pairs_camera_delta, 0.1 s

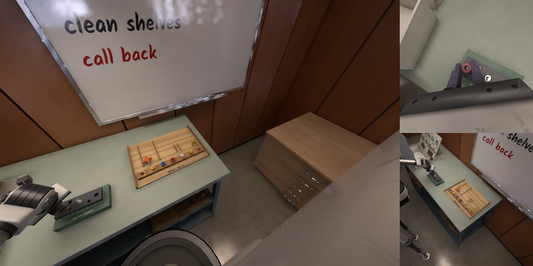R -543 269 495, -53 46 71, 38 -62 69, 22. Base. Camera 634, 0 -74 -68

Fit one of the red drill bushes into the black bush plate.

position x=-1 y=+3 z=+3 grip=-22 | base forward=+0 left=+0 turn_left=+0.0
